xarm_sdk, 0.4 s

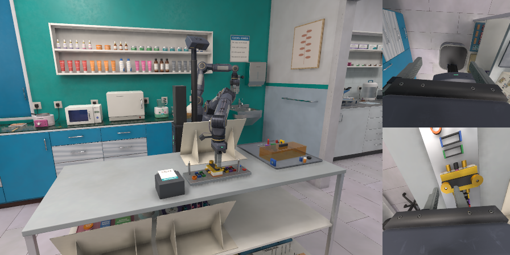R -124 -773 92, -1 0 -100, 9 100 0, 34. L 418 150 385, 0 0 -100, 0 -100 0, 110. Base. Camera -527 -1747 537, 25 94 -23, 97 -26 -1
right.set_servo_cartesian([-124.2, -773.2, 92.0, 179.8, -0.3, 174.6])
right.set_gripper_position(264)
left.set_servo_cartesian([418.5, 150.4, 385.0, -179.9, 0.1, 0.0])
left.set_gripper_position(850)
base.move(0.0, 0.0, 0.0)

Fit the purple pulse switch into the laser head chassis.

right.set_servo_cartesian([-55.1, -738.1, 131.8, 180.0, -0.2, 183.5])
right.set_gripper_position(413)
left.set_servo_cartesian([418.9, 151.2, 384.7, -180.0, 0.1, 0.0])
base.move(0.2, 0.0, 0.0)
